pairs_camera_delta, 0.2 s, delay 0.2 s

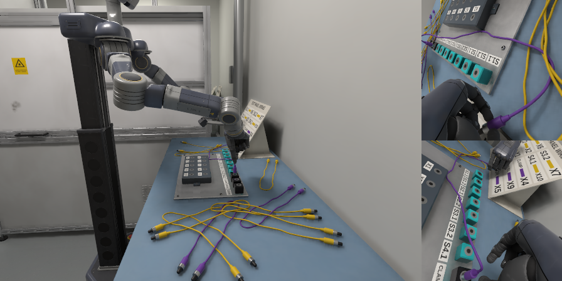R 95 68 893, 11 95 29, 26 -31 91, 10, tips 15 29 124, 15 65 126, 7 43 74, -10 41 66, -22 39 59. L 125 27 1310, 30 92 27, 34 -37 86, 3, tips 18 -34 106, 19 -59 107, 7 -45 64, -10 -42 57, -22 -42 52. Base. Camera 405, -1 -96 -26

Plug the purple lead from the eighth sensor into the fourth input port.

R: position x=-3 y=-9 z=+4 grip=+3 thumb thumb_x=+0 thumb_y=-2 thumb_z=+0 index index_x=+0 index_y=+2 index_z=+0 middle middle_x=+0 middle_y=+0 middle_z=+0 ring ring_x=+0 ring_y=+0 ring_z=+0 little little_x=+0 little_y=+0 little_z=+0 | L: position x=-1 y=-11 z=-4 rotation rx=-0.1 ry=-0.3 rz=+0.2 grip=-3 thumb thumb_x=+0 thumb_y=-5 thumb_z=-2 index index_x=+0 index_y=+6 index_z=-2 middle middle_x=+0 middle_y=+0 middle_z=+1 ring ring_x=+0 ring_y=+0 ring_z=+0 little little_x=+0 little_y=+0 little_z=+0 | base forward=+0 left=+0 turn_left=+0.0
